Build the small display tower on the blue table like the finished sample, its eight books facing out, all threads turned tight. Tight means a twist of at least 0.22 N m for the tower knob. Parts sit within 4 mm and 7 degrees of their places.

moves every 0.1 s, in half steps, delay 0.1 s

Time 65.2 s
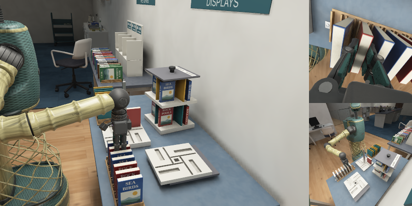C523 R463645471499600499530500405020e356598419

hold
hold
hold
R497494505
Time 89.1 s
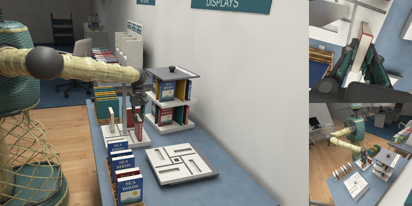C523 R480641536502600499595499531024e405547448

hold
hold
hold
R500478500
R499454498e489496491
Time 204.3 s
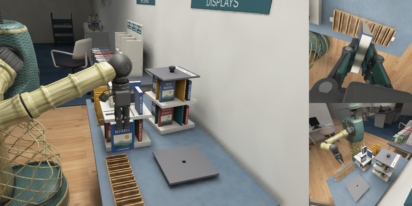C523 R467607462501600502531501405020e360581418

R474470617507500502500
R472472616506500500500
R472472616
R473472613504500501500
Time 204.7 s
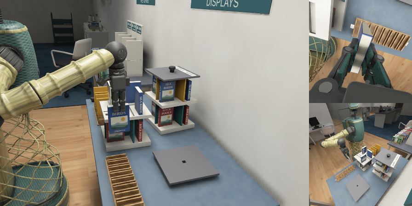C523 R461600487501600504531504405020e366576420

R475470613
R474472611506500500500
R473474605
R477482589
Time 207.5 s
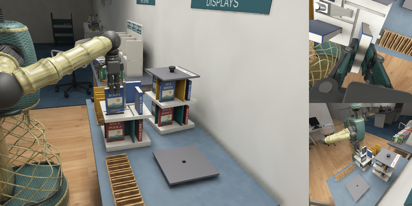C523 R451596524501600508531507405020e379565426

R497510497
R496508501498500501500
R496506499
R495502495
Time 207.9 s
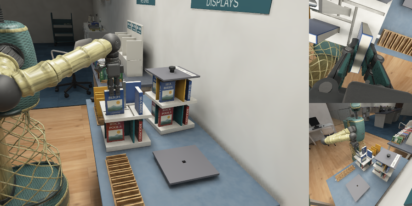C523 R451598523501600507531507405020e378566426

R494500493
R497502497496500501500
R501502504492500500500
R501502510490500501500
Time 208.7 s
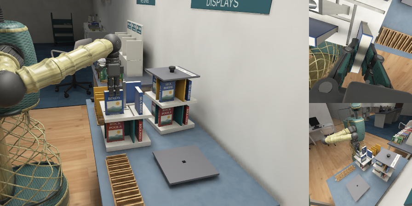C523 R451600525500600500531500405020e381563427

R501510502
R499508502
hold
R501506502500500500510
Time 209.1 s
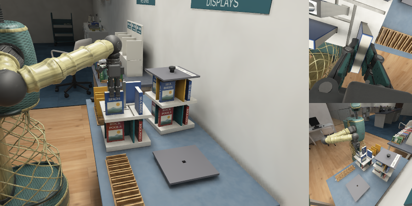C523 R451601525500600499531499405020e382563428

R500506500
hold
hold
hold
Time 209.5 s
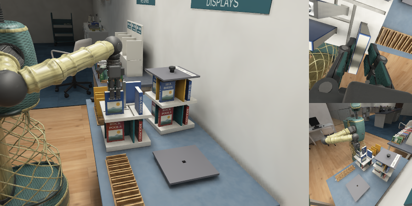C523 R451602525500600500531500405030e382563428

hold
hold
hold
hold
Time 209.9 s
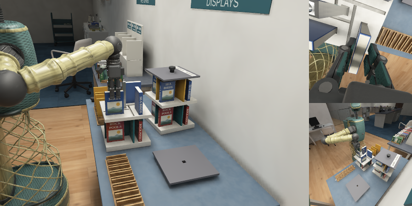C523 R451602525500600500531500405030e382563428

R497498505
R496496507
R498494507
hold
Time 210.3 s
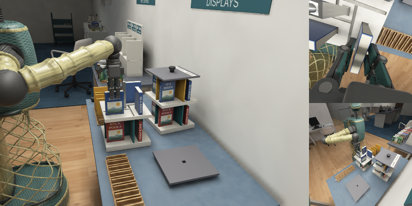C523 R451601526500600500531500405030e382563428

hold
R498500501
hold
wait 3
R499478502
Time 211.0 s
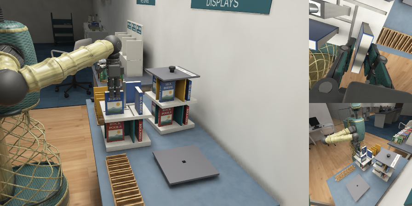C523 R451601526500600500531500405030e382562428

R497456505500500500491
R493452519
R485460537
R473476570
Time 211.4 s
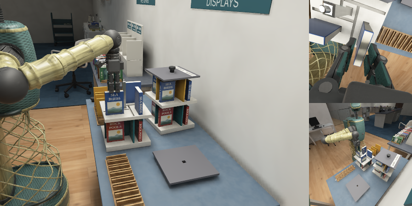C523 R450594527500600500531500405030e384560429

R462492596
R455498610
R454498612
R454500612e561448562
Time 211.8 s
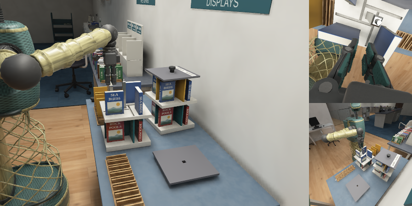C523 R443591546500600499531499405021e393550437

R456502612e563450570
R456510612e563452578
R456520610
R458538603502500501500
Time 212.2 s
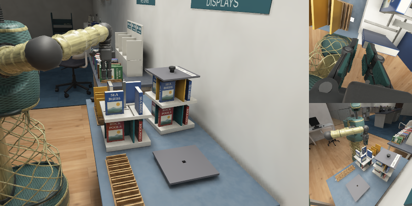C523 R433592570500600499530499405021e407538453

R462558596e558478584
R470580579e554498576
R476596563e547512566
R483606542502500501500e540530549
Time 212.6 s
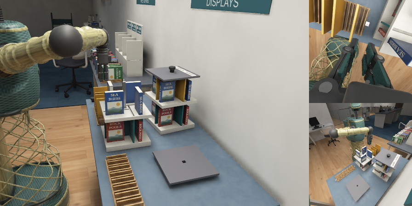C523 R425604590500600498530499405021e420532471

R490606525e533538537
R495588512e522536521
R497562505
R498530501
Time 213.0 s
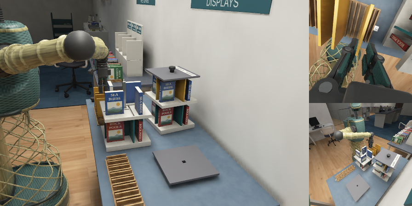C523 R423626596499600499531499405021e427538480

R500508500
R500500500
hold
hold
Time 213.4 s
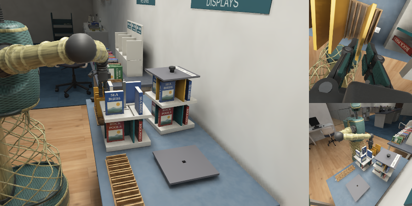C523 R422630596499600500530500405021e428540480

R500522500
R498544501498500501500
R500550500e512522513
R501544502e510522508
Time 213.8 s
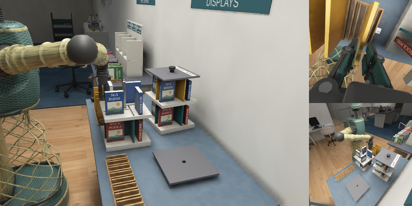C523 R422636596499600499531499405021e429541482

R498526501
R498508501
hold
R501498502500500500479
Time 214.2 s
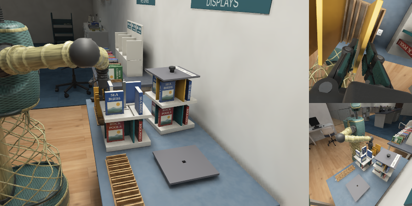C523 R422641596499600499530499405021e430544483

hold
hold
hold
hold
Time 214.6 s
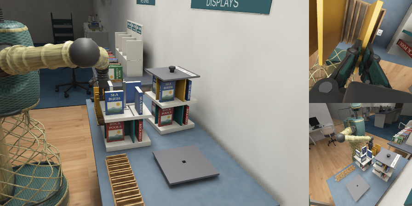C523 R422641596499600499531499405007e430544483

hold
R500478500
R500452500
R500424500500498500500e485472483
R504406499499492498500e481468483
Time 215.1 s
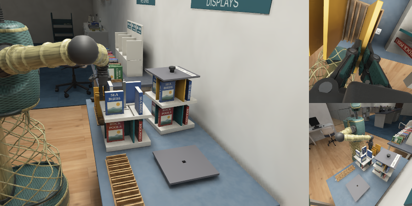C523 R423634596499600499531499405007e429542482

R520394497499478498500e478464479
R536390494500462500500e477466477
R554398491500442500500e480474481
R566412490501426498500e485490481
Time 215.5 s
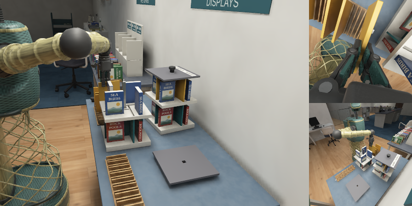C523 R428611595500600499551500414007e425535477

R573424488501420498500e493510483
R575432486501420498500e497512490
R575438486500418500500e499504496
R573440488499416498500e501500502
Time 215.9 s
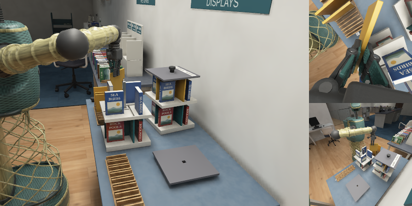C523 R444595592499600501590501457007e422535473

R574438490501416498500e504498505
R573438488502418499500e505496509
R573438488502418499500e506492515
R572440489501418498500e509494518
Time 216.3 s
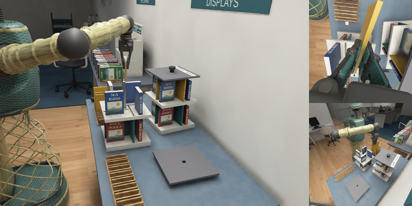C523 R461581589498600501598502519007e423535474

R569438485499416498500e510494520
R560438477499416498500e506494515
R547438468500414500500e502494508
R531434454500412500500e494494493
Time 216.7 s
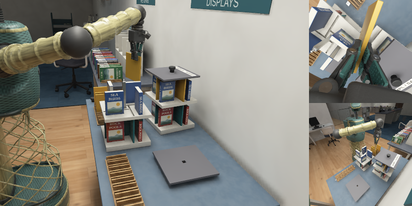C523 R475567585497600500568502573007e425533478

R515434440499410498500e489496482
R499442428498408499500e480502466
R488460425498412501500
R486500435498426501500e470504452
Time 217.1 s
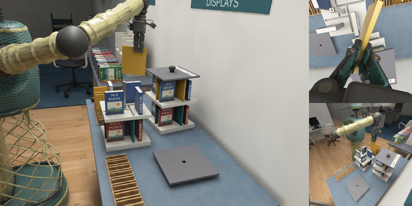C523 R478555571497600498506503600007e422533474

R491544451498442501500e466496453
R495584472498466501500e471496462
R497608488498486501500
R497618497
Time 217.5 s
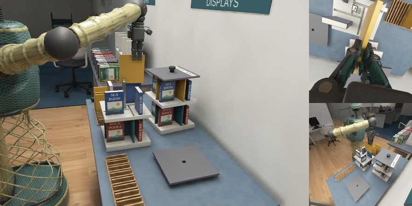C523 R476567562497600496471504596007e416533465

R498616501500498500500
R498590501
R498558501
R499526502e501516496
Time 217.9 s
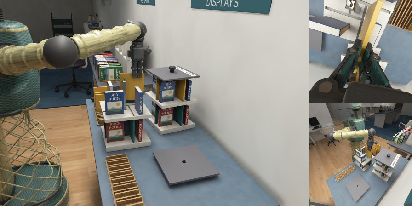C523 R476589561497600495469504595007e415540461

hold
hold
hold
hold
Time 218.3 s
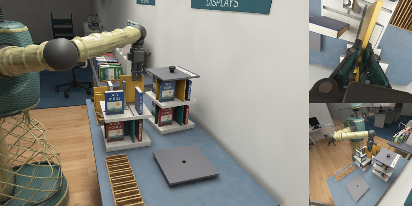C523 R476592561498600495469504595007e415542461

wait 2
R498500499
R497504497496500499500
R498506494493500498500
R498506494491500498500
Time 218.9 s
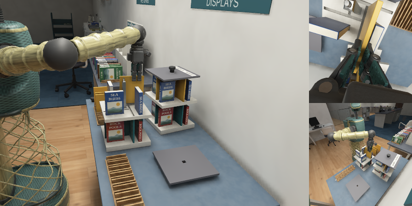C523 R476592561498600493469506595007e415542461

R498506494
R498506499498500499500
R501504504
R503500510
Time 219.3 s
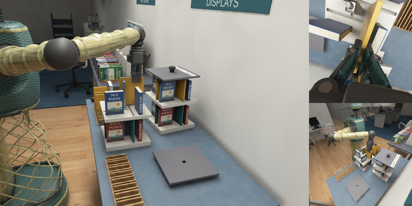C523 R476594560499600490469509595007e416541461

R502500508
R499500498504500499500
R498502492508500498500
R499502490510500499500
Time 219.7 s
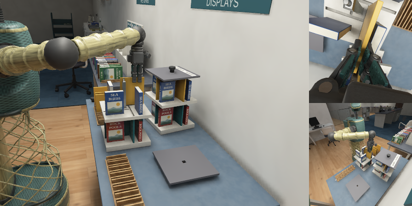C523 R476594560500600492469508595007e416541461

R499502490508500500500
R498504492506500498500
R497504490506500498500
R498506492506500498500
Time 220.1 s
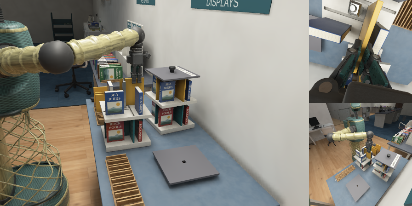C523 R476594558500600498469502595007e413544457

R499510496
R498510499
R498506501
R498502501
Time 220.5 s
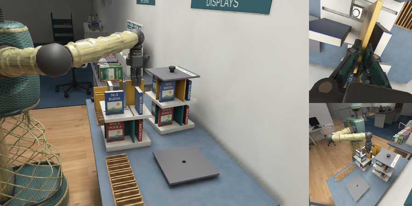C523 R475597557501600500469500595007e411545455

R498500501500500500510
R498500501500500500506
hold
hold
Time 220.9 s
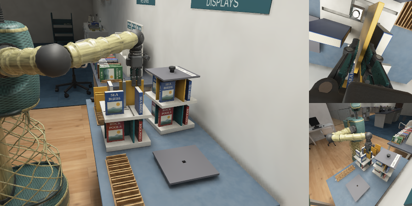C523 R475597557501600500469500595014e411546454

hold
hold
R501476502
R499450502498502501500
